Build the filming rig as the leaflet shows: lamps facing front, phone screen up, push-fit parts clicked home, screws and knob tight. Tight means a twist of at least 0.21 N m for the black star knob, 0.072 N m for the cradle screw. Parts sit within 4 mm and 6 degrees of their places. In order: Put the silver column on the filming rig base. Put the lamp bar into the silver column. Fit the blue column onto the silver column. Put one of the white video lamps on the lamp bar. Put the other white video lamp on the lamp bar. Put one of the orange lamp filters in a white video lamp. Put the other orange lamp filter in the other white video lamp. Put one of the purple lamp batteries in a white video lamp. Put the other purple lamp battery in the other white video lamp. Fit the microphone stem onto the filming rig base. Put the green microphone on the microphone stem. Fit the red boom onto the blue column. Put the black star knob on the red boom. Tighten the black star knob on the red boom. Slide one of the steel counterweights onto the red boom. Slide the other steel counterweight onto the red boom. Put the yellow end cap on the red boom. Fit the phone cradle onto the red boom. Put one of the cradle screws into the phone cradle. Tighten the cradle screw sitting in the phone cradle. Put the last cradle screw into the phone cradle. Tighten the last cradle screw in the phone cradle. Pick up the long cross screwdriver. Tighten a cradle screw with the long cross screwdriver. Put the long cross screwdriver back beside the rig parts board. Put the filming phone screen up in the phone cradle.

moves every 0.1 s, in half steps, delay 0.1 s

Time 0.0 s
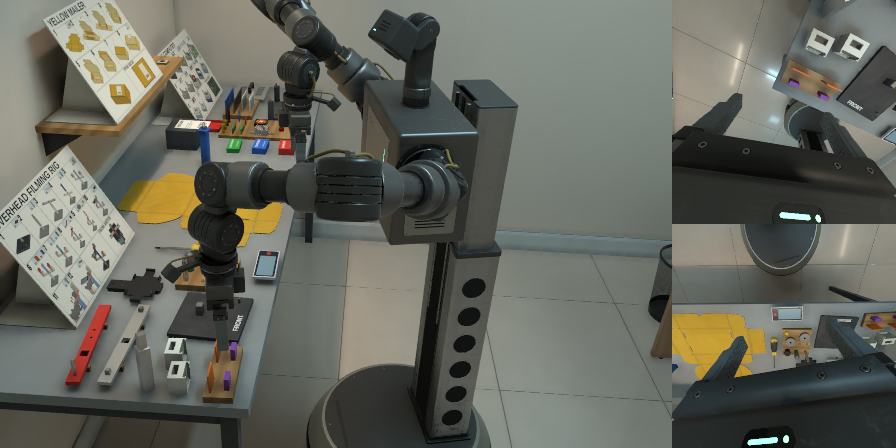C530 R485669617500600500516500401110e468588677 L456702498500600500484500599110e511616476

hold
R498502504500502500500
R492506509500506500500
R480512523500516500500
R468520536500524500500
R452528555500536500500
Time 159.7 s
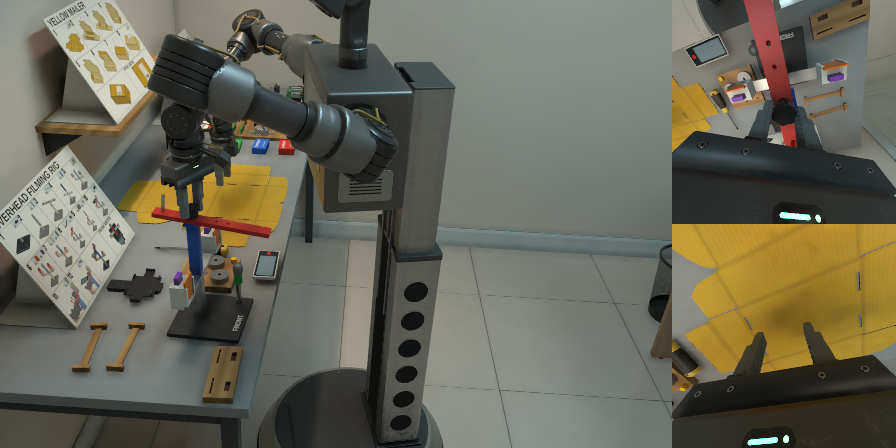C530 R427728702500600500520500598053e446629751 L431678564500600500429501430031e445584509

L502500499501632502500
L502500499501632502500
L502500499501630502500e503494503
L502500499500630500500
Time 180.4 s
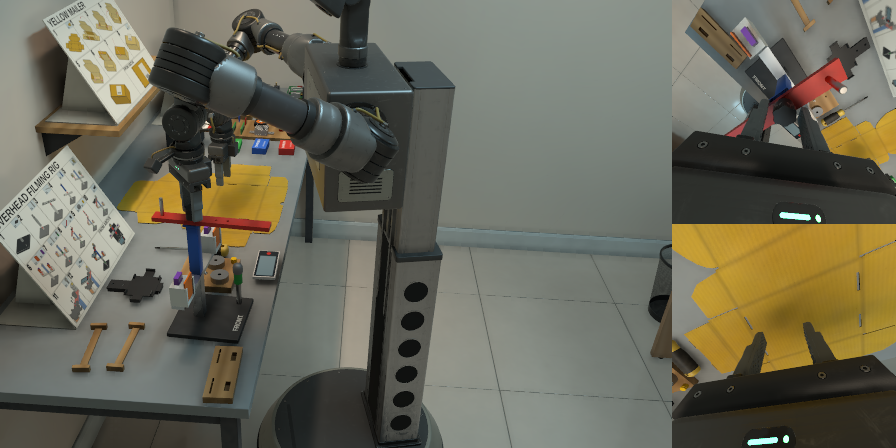C530 R427727702500600500520500598053e446628751 L431679564500600500445500583042e446581510

R502500490500502497507 L500490500
R503500479499504496500 L500478500
R504500456499508493500 L500464494500498500500
R505500435498512489500 L502458485500494500500
R506500407496516483500 L506470461500486500500
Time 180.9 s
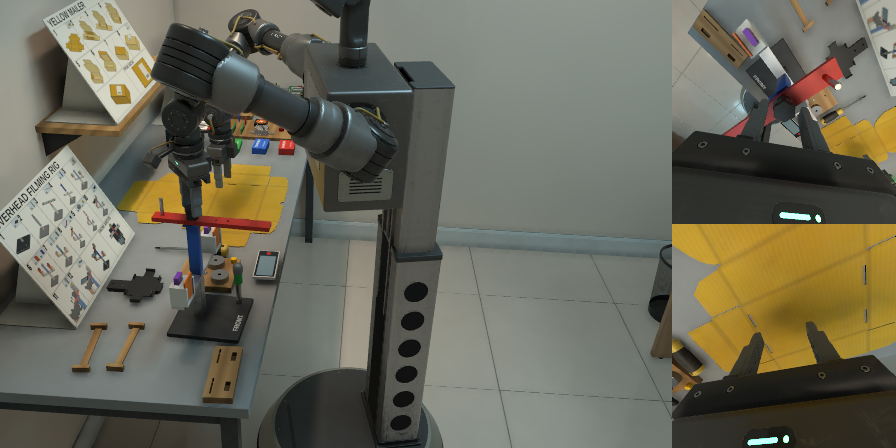C530 R427728696503600499524500597060e439628746 L431675564500600500444500583042e449578509

R508500387493522477500 L507492435500476500500
R510500372490526474500 L511512406500464500500
R512500362488530471500e428512411 L514520385500456500500e552524404
R514500358485534468500 L516524369500450500500e564530397
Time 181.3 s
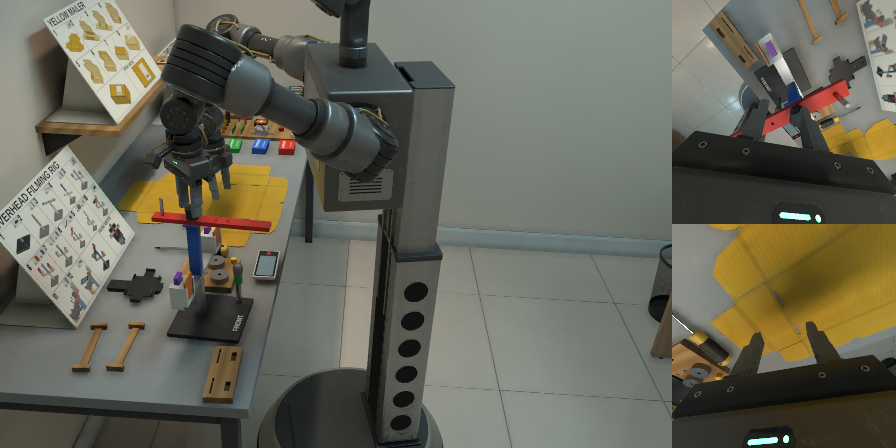C530 R429728674518598493539500592060e424631730 L433673550500600500430500572042e457580494

R513498356480538465500 L518524365500450500500e573534394
R513500356476540463500 L519526364500452500500e578540398
R511506358473542465500 L519528364499454498500e582546405
R510512359475536471500 L519530364499450498500e584548417
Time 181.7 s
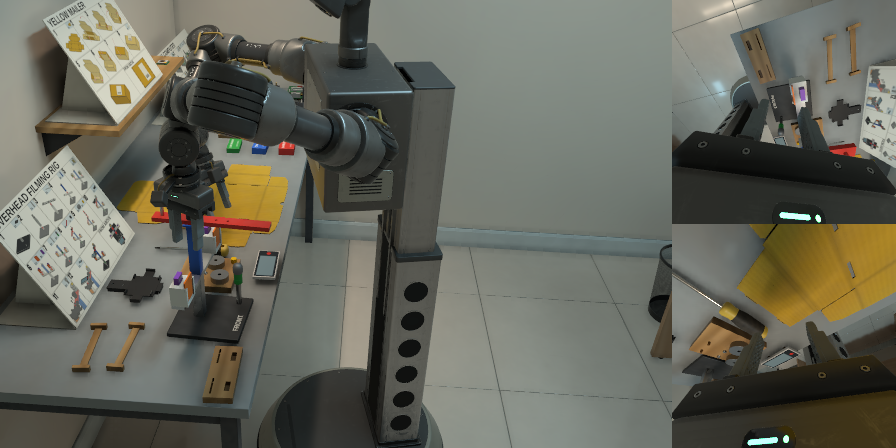C530 R431728646536590474560499580060e416638717 L436678524500600501411499545042e472588474

R508516360477530477500 L518528365499444498500
R507518362481522485500 L519528367498442501500
R508522369484518488500 L517528374498442501500
R508522384488514492500 L515524392498448501500
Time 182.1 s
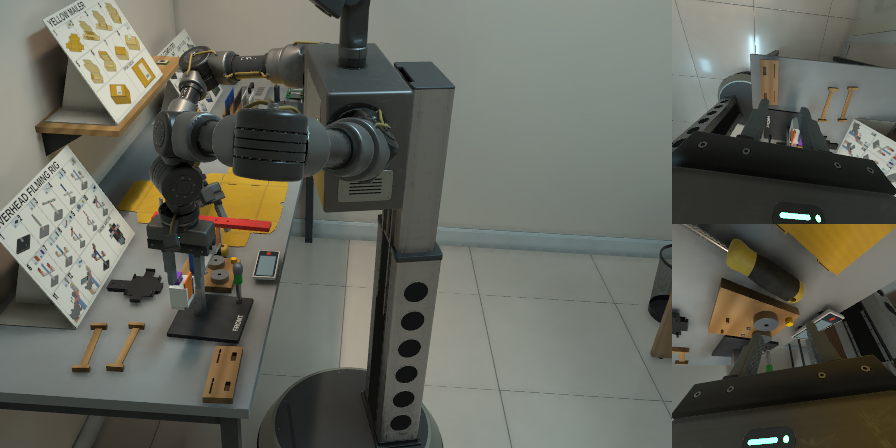C530 R433731620542579455574499567060e413650704 L440684498500600501401500510042e488598461

R507522404489512494500 L512518416499458498500e544526475
R506520434 L507510444497472500500
R507520459496506498500 L502506466497482500500
R506516479 L501502483497490500500
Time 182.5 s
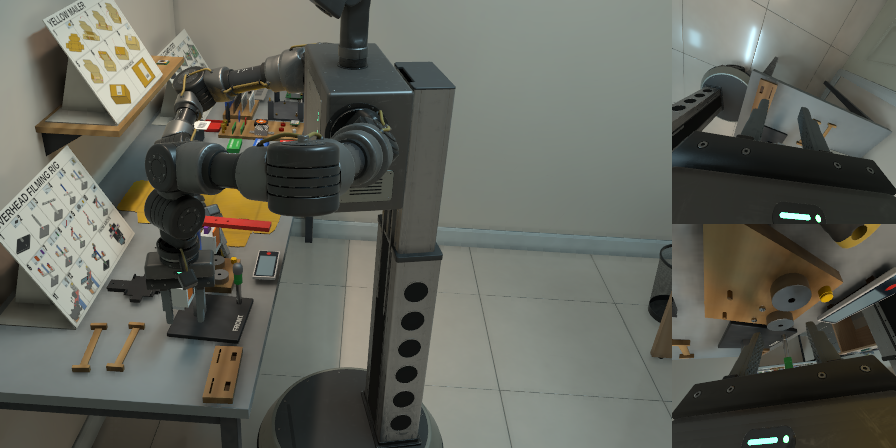C530 R435735602542575449578499563060e412658695 L442687483500600501401500484042e495602457

R505510490 L501502489500494500500
R502504499
R500502500 L500500497500498500500
hold
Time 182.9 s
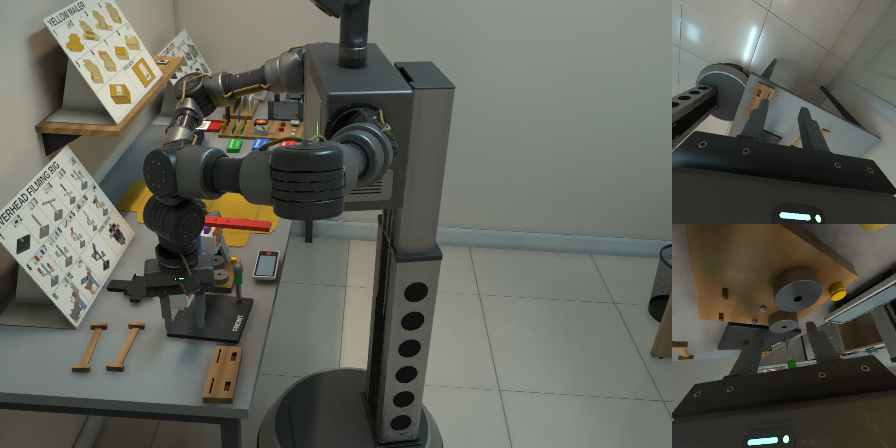C530 R436737600541574447579500562060e412659694 L442688481500600501402500481042e496603456

hold
hold
R505504496
R509510492
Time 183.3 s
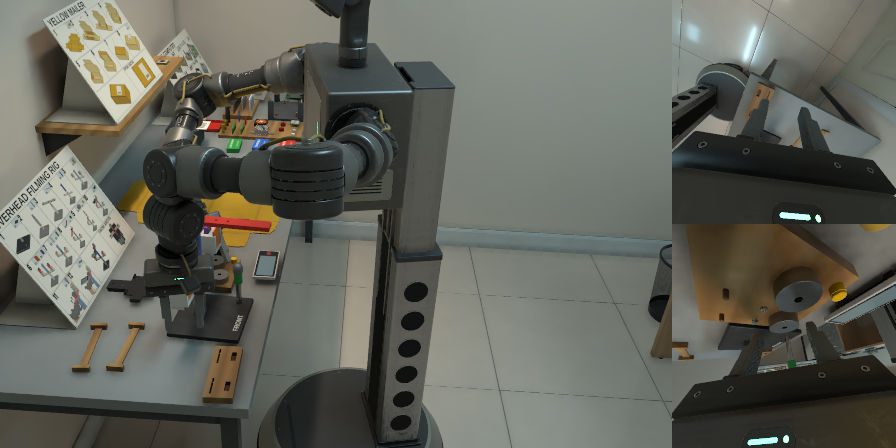C530 R436737600541574447579500561060e412660694 L442688481500600500402500480042e495603457

R514520485
R514524483
R512524484
R508516488
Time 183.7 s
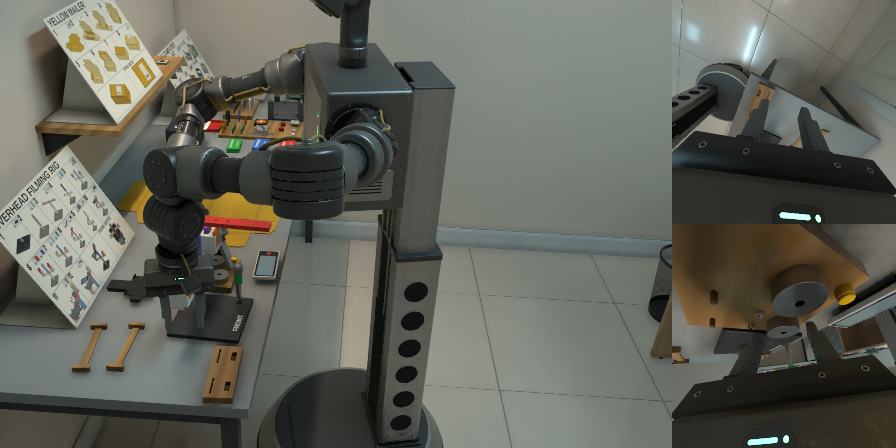C530 R438741597542574447579500562060e413663690 L442688481500600500402500480042e495603457

R505508493
hold
hold
R501500502500498500460
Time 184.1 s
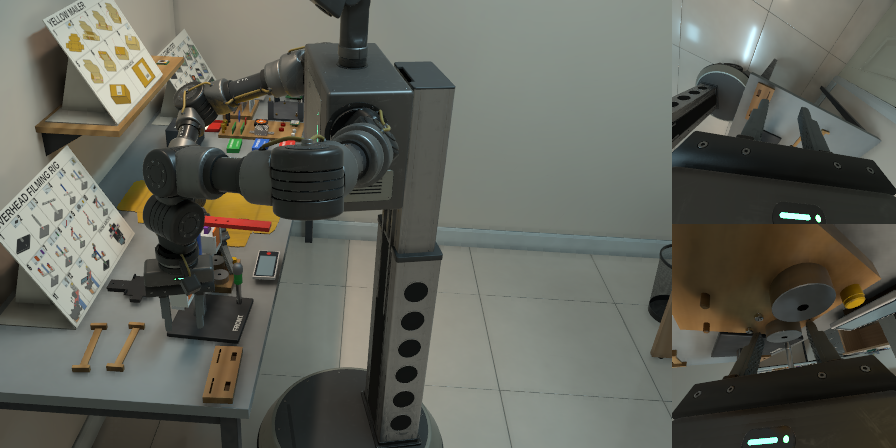C530 R439743596541574447579500562060e413664689 L442688481500600500402500480042e495603457

R501500502500498500460e496492498
R500500500500500500460
R500500500500500500460
R500500500500500500490
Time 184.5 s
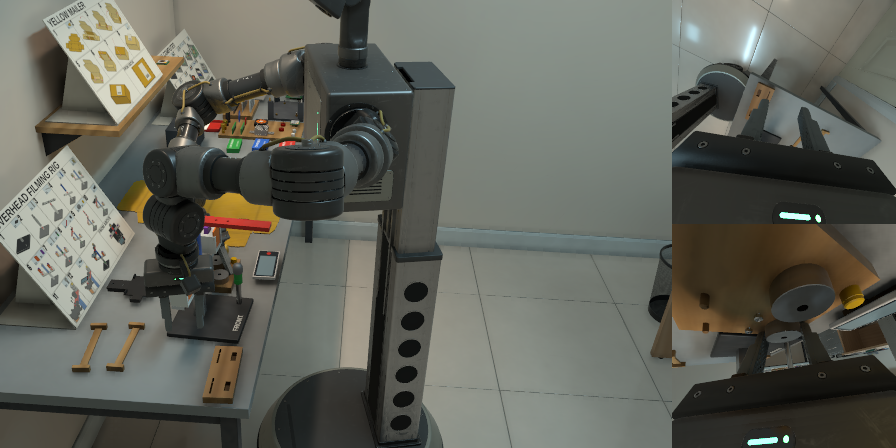C530 R439743596542574448578500562045e412663689 L442688481500600500402500480042e496603457

R500500500500500500490
R500500500500500500490
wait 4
R495492504
R491482508
R480462507
R467444505
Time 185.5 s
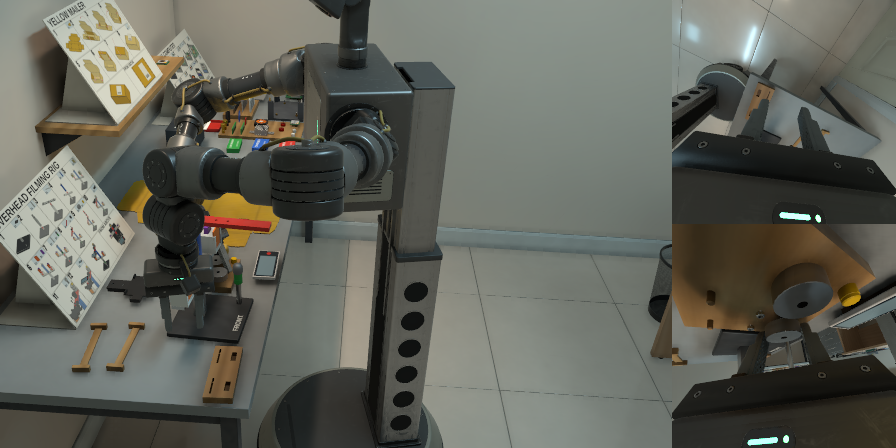C530 R437740597542574448578500562045e412661690 L442688481500600500402500480042e496603457

R449422499
R437408494
R430394487
R433386481e482414489
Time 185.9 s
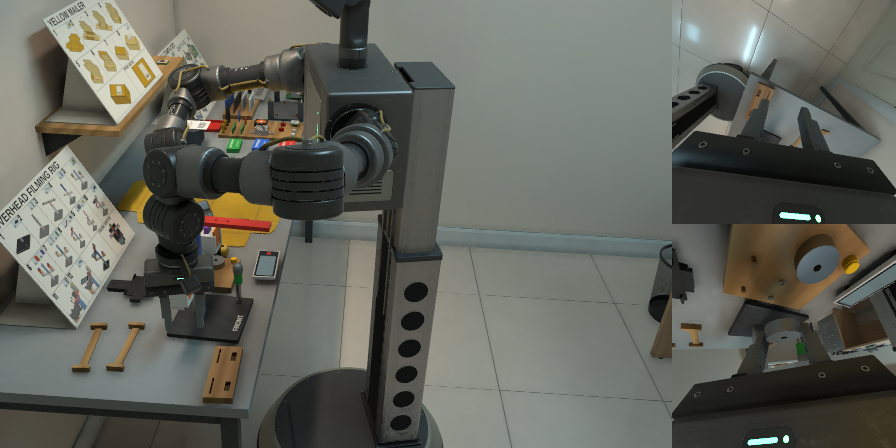C530 R426723596542574448578500562045e409649691 L442688481500600500402500480042e496603457

R442378473e483414480
R451376465e485414471
R462376459
R468374451
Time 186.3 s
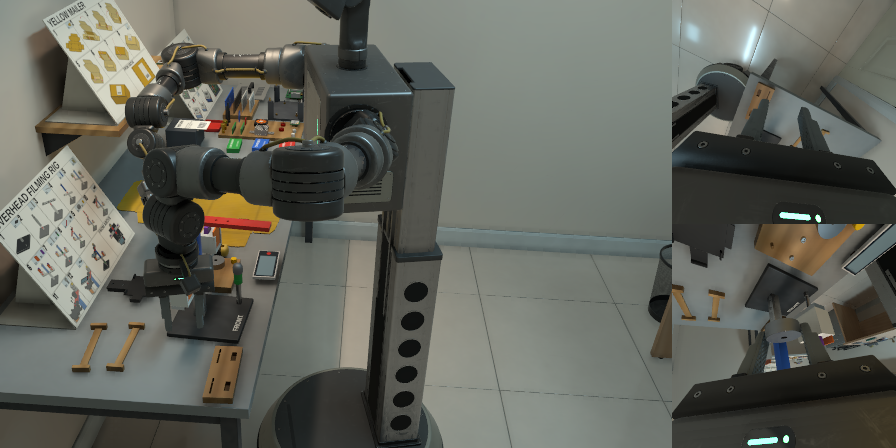C530 R416699590542574448578500562045e406632686 L442688481500600500402500480042e495603457

R478382445
R487380437
R501388428
R510398423
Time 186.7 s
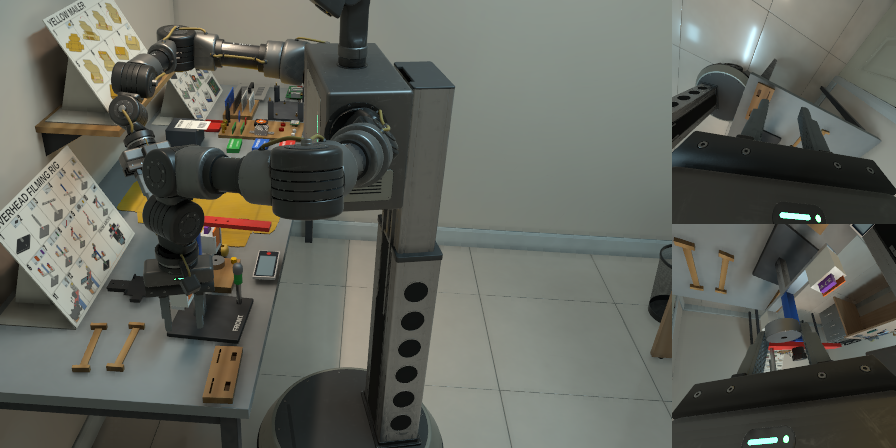C530 R413676578542574448578500562045e405619676 L442688481500600500402500480042e495603457

R513416430
R514434443e511454448
R511456458
R508478472
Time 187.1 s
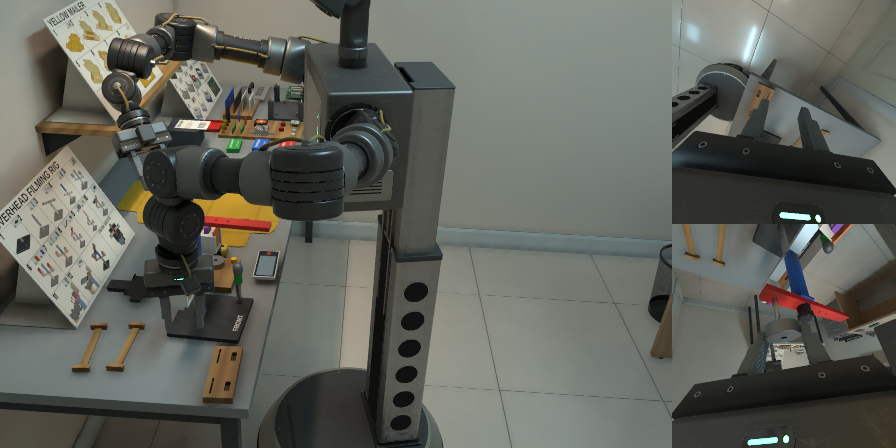C530 R415663567542575448578499562045e407610665 L442688481500600500402500480042e495603457

R502496485
R500504494
R500506500
hold
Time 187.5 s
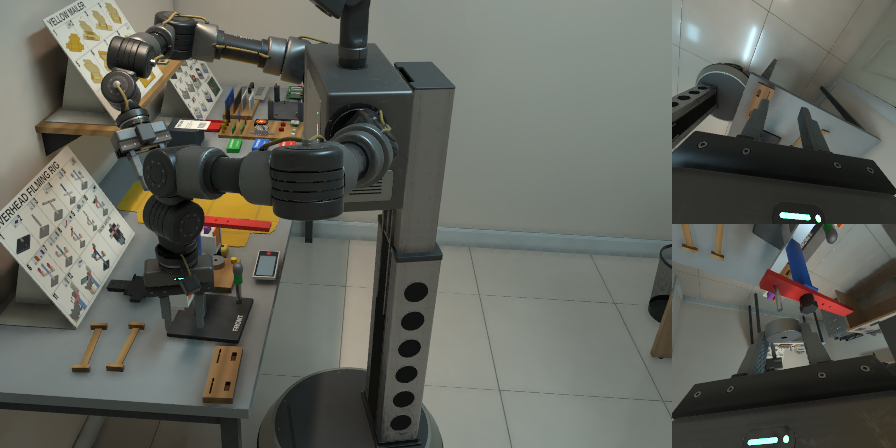C530 R416663564542574448578500562045e407610663 L442688481500600500402500480042e495603457

hold
hold
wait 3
R501508502
R501516502
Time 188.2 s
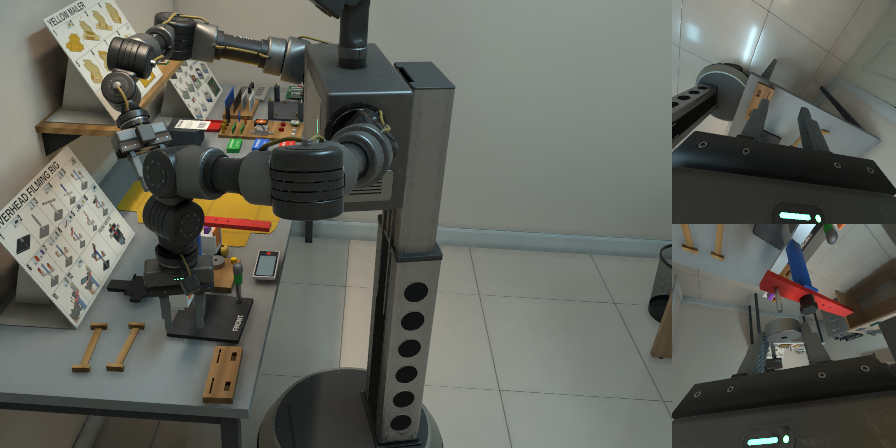C530 R416663564542574448578500562045e407611663 L442688481500600500402500480042e495603457

R501524502
R500522503
R501520502
R500514500
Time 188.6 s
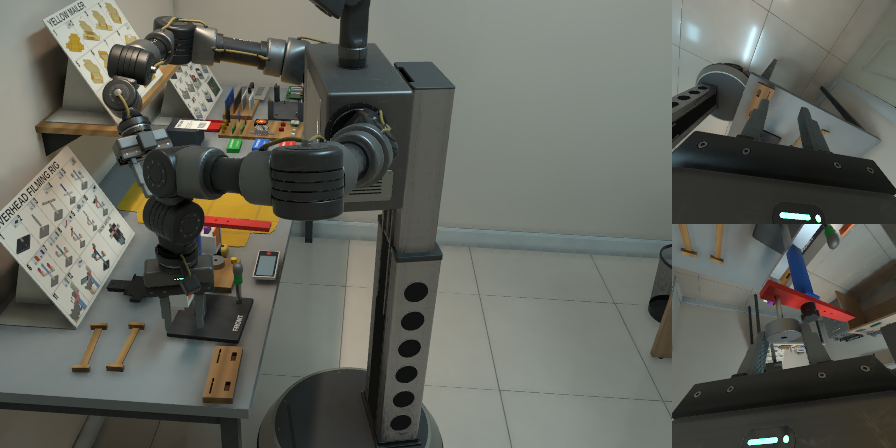C530 R416668565542574448578500562045e407614663 L442688481500600500402500480042e495603457

R500508500
R500506500
hold
hold
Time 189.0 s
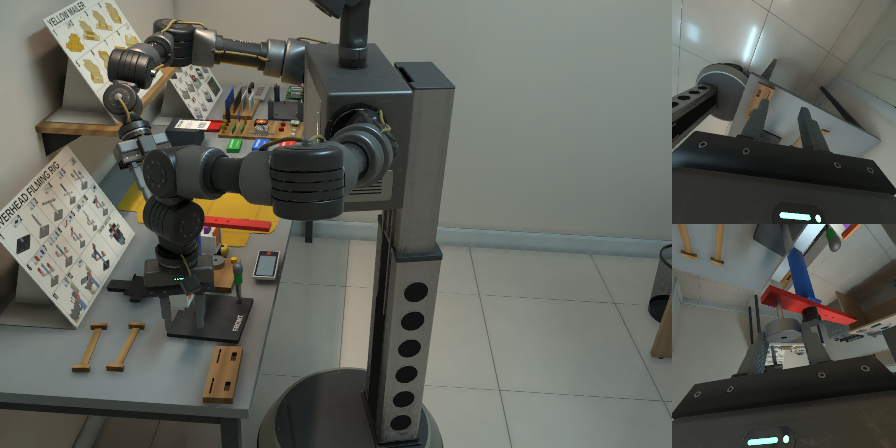C530 R416670564542574448578500562045e407615663 L442688481500600500402500480042e495603457

hold
R501506502
R501514502
R501526502
R498530501
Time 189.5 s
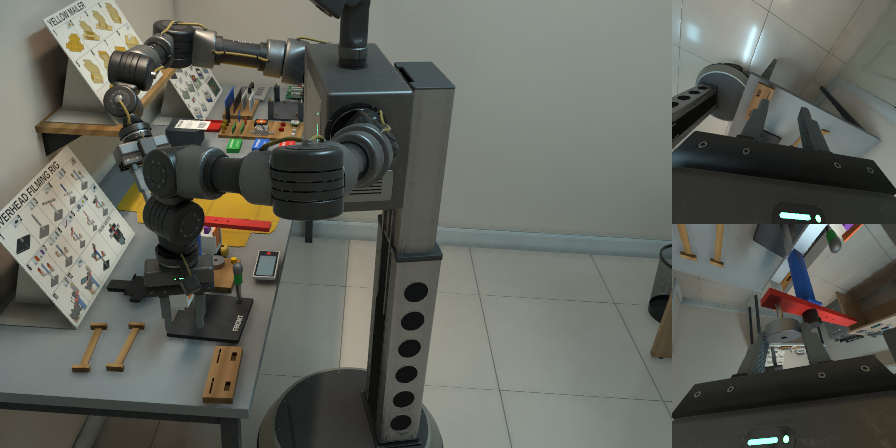C530 R416671565542574448578500562045e406616663 L442688481500600500402500480042e495603457

R498532501
R500528500
R501522502
R501514502
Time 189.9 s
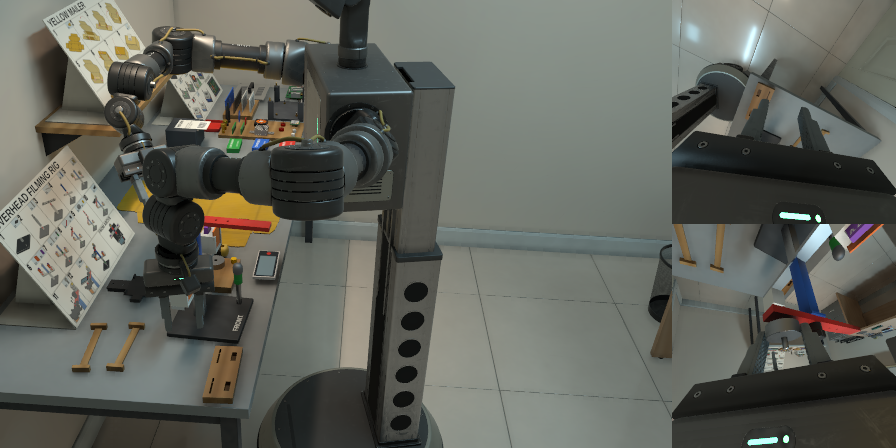C530 R416678565542574448578500562045e406620662 L442688481500600500402500480042e495603457

R501508502
hold
hold
R500502500500500500511
